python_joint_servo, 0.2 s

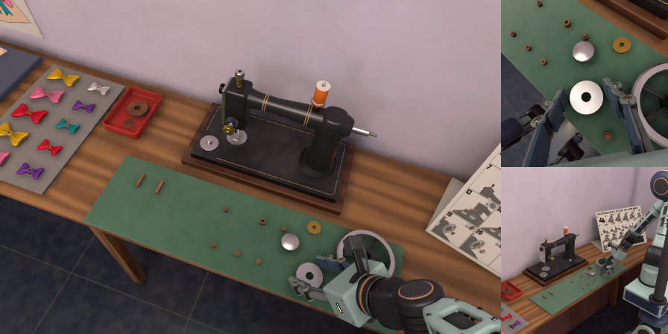R joints 76 45 47 135 5 14 -97, 391 -67 36, 30 43 -85, 81 -59 -1, 63. Torso joints 379. Base. Camera 143 31 750, 53 12 -84, 30 -95 6
arm.servo_j([1.333, 0.779, 0.816, 2.349, 0.083, 0.237, -1.694])
arm.gripper.move(0.063)
torso.move(0.379)
base.move(0.000, 0.000, 0.000)

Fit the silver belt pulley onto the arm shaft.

arm.gripper.move(0.023)
